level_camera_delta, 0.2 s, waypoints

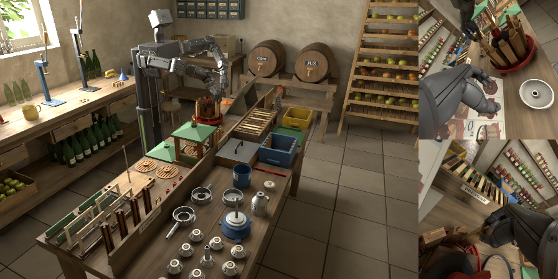R 46 724 1893, 0 100 0, 75 0 -66, 11, tips 13 26 104, 20 50 105, 5 50 105, -9 36 47, -18 35 43. L 91 728 2156, 0 100 0, -3 0 100, 47, tips 12 -9 105, 20 -68 105, 5 -69 106, -8 -34 56, -18 -33 50. Base. Camera 907, -1 47 88, 100 2 0

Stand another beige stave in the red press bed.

R498502502501499499489t503520493i498490497m499491496r500500500l500500500 L500500500500500500501t500500500i500500500r500500500l500500500 B500500500
